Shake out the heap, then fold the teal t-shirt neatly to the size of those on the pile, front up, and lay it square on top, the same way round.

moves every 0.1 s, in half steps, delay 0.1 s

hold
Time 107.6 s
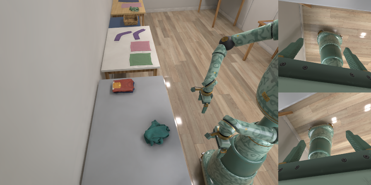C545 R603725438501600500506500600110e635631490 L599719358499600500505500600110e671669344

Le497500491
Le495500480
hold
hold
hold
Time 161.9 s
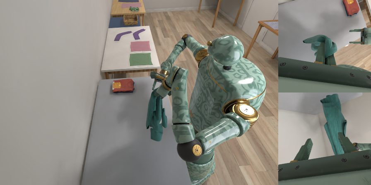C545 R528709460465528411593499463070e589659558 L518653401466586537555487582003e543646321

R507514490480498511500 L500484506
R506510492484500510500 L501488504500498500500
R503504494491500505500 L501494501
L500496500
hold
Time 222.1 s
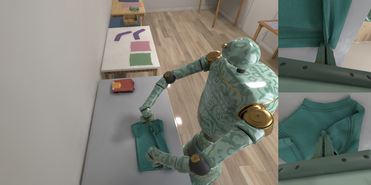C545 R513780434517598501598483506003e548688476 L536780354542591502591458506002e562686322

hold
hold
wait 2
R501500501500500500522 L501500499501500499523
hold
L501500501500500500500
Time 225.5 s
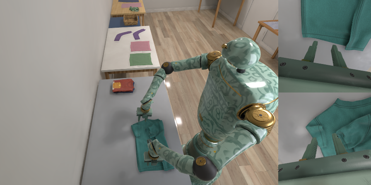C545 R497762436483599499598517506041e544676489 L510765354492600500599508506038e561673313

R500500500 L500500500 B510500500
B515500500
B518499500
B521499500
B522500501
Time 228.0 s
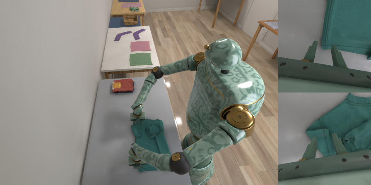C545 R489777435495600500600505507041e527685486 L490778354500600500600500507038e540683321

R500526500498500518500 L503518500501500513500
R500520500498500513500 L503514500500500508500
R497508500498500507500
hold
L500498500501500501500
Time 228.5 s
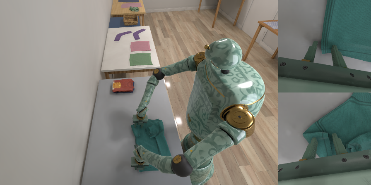C545 R488782435483599499598517507041e529688487 L490782354492600499599508507038e541684320

hold
hold
L501500501
R501500501
R501502501 L501502501
R501502499 L500502500
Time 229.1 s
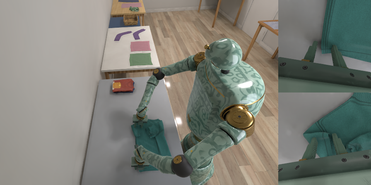C545 R488782435483599499598517506041e529688487 L490782354492600500599508507038e542684319

R501502499 L500502500
R500502500
R499502501501500501490 L501502499500500500494
R497502500500500500490 L503502500
R496502498500500500490 L506500500500500500491
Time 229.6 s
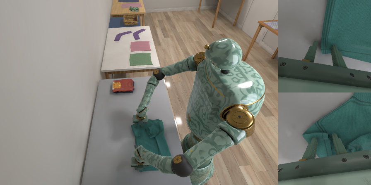C545 R488783435483599499598517507031e529688487 L490782354492600500599508507032e542684320

R494502500500500500490 L508502500
R494502500500500500490 L508500500499500501490
R494502500 L508502500500500500490
R496502498500500500495 L506502500500500500494
R494502500 L507500502
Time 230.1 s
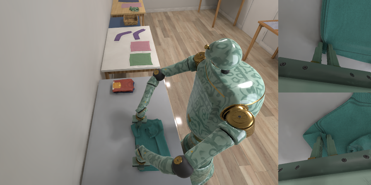C545 R487783435483599499598517506006e529689485 L492783354492600500599508507005e542684319

R494500500500500500495 L508502500500500500495
R494500500 L508502500
R494500500 L508502500
hold
hold
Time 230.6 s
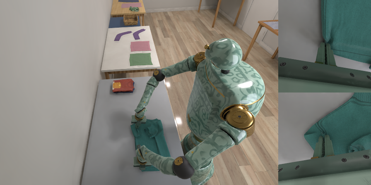C545 R485784435483599499598517507003e529689484 L494783354491600500599508507002e543684317

R500502500
hold
R500498500
R500490500 L501500499
R501478501 L501496499
R503464500 L503494497
R506454500500500500500 L506490497
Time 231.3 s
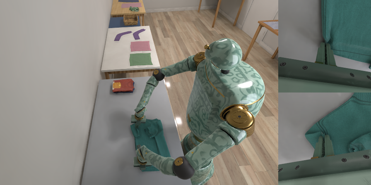C545 R485779435483599499598517506003e528686487 L494782354492600500599508507002e543684317

R506448500 L509486497
R508446500 L510482499
R516446499500500492500 L513480499500500503500
R523446498500500483500 L517480498498500504500
R527450499502500482500 L521480499497500506500
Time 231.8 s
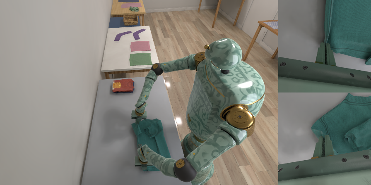C545 R488766434486599499599514506003e526677492 L496778353490600500599510507002e544680312

R530458499502500482500 L523480501500500506500
R527468499502500484500 L521484502501500504500
R521478499502500490500 L517488500500500503500
R511488500500500494500
L503498500
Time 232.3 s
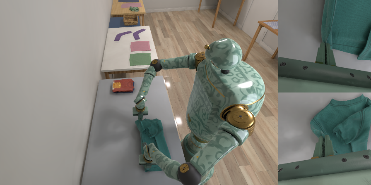C545 R494757434499600500600501506003e524672493 L501774353486599499599514506002e546678308

hold
hold
hold
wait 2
R511500500 L507498502
R524500499 L514498500
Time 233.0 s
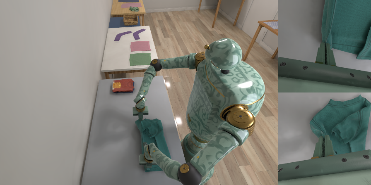C545 R496757434500600500600501506003e525672494 L502774353486599499599514506002e546678308

R535502499 L520500500
R544506500 L525500501
R551508501 L530502499
R552510503 L531502501
R551514501500500503500 L528502501498500504500
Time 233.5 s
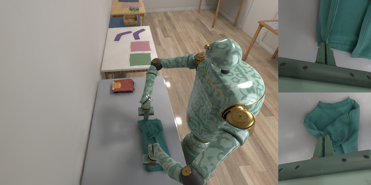C545 R507759435499600500600501506003e526673498 L509774354486599499599514506002e548678305

R547518500500500508500 L525502501498500510500
R542524501498500513500 L523504501500500517500
R538528502498500516500 L518506502500500520500
R537534501500500517500 L517510500498500521500
R534536501500500517500 L516510502498500521500
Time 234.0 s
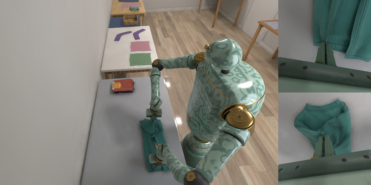C545 R518766435487599499599513506003e529679500 L514776354472596498596528506002e554681301

R533536499498500516500 L516510502500500520500
R530532499498500513500 L514508500500500517500e517516495
R523528498500500511500e498508483 L513506502500500514500e511512497
R516520499500500508500e486490474 L507506502501500510500
R507510502e488488484 L504504499500500506500
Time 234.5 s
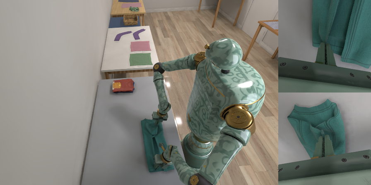C545 R525774435476597498597525506003e529683497 L518778354458591497591542506002e558686300

Re494494494 L501500499
hold
hold
hold
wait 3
R497510500 L500504500
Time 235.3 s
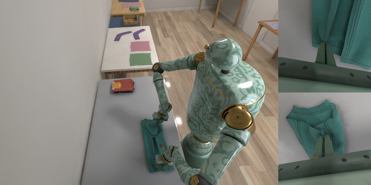C545 R525775435476597498597525506003e529682496 L518778354458591497590542506002e558686300

R494520500500500500521 L499508499500500500523
R494514500 L497506497
L499502499
hold
R503500500
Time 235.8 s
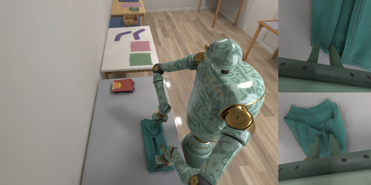C545 R524778435476597498597524506024e529683495 L517780354458591497590542506025e558687300

R511500503500500497500 L508498500500500497500
R523498503502500493500 L518496502500500494500
R532494502502500487500 L524488502500500489500
R540490501500498483503 L525482501500500486500
R540484501500496483500 L520476500500504486500
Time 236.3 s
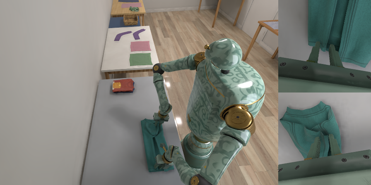C545 R531777436484599499598516507027e529683496 L522777354464593497593536506025e558685299

R534480498502492484504 L513472502499508484506
R524476494502488487500 L506470500498512483500
R519470488502482490504 L499470499496516484508
R515464483502480493500 L494466497496518487500
R512460480502482493503 L494464497496518487503
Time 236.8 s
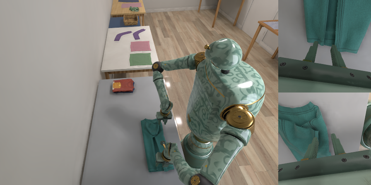C545 R537770434494600499598506518035e527678495 L523770354476597499597524495035e555677297

R509460480502484493500 L494466497496518487500
R508462482502486496500 L492468497497514489500
R505470485502488496500 L490474498499510493500
R505478487500492497500 L493480498499508496500
R502488493 L497490500
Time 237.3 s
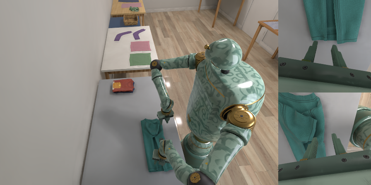C545 R538761429499600500595501531038e524672491 L521762353485599499597514481038e553670297

R501496499500498500500 L500496500500502497503
hold
L501500501500500500500
R500500500
hold
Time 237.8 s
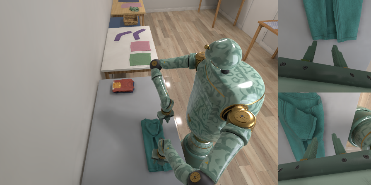C545 R539760428499600500595501532038e524671491 L521761353487599499597513480041e552670297

L500498500
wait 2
L500500500
L498500504 B500501502
L495500513500502500500e487496512 B500502506
L491500520500504500500 B500503510
L488500525500506500500 B499504513
